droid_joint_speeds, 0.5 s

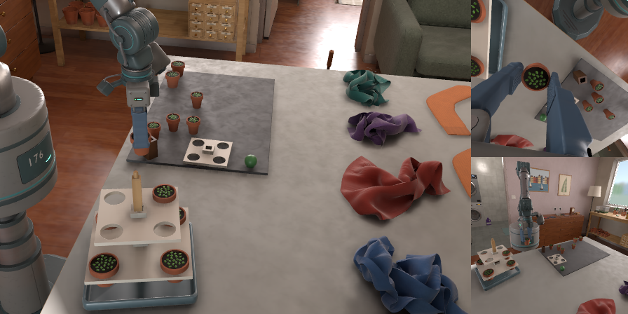R joints 7 21 115 5 47 -38, 490 -39 1028, -4 7 -100, -45 89 8, 46. Torso joints 225. Base. Camera 960 -966 1679, -21 79 -57, 96 29 5

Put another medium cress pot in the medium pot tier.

[0.44, 0.05, -0.27, -0.03, 0.24, -0.34, 0.61, 0.000, 0.000, 0.000, 0.000]
